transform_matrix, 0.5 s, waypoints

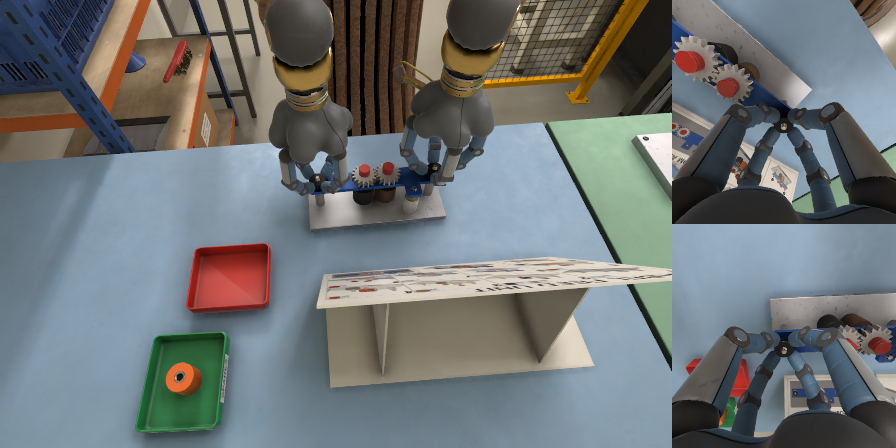R 563 -267 98, 0 0 -100, 82 58 0, 24, tips 0 -22 178, 22 0 178, 0 22 178, -21 0 178. L 591 -49 99, 0 0 -100, -97 23 0, 23, tips 0 21 178, 22 0 179, 0 -21 179, -21 -1 178. Base. Camera 991 -313 630, -52 9 -85, 22 97 -3
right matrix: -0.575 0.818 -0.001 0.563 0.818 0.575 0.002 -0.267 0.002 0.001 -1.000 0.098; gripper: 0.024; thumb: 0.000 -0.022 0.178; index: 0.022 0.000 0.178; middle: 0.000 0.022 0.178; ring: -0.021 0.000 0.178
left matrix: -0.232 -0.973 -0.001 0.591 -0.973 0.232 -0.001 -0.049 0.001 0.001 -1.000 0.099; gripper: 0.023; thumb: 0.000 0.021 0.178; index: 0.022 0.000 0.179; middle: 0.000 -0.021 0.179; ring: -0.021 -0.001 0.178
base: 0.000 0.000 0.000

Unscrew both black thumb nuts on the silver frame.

right matrix: -0.997 -0.075 -0.004 0.562 -0.075 0.997 0.002 -0.268 0.004 0.002 -1.000 0.100; gripper: 0.009; thumb: 0.000 -0.008 0.171; index: 0.002 -0.001 0.168; middle: 0.001 0.002 0.168; ring: -0.003 0.001 0.168
left matrix: 0.667 -0.745 -0.002 0.589 -0.745 -0.667 -0.002 -0.048 0.000 0.002 -1.000 0.100; gripper: 0.008; thumb: 0.000 0.009 0.171; index: 0.001 0.001 0.167; middle: 0.000 -0.001 0.167; ring: -0.002 0.001 0.167
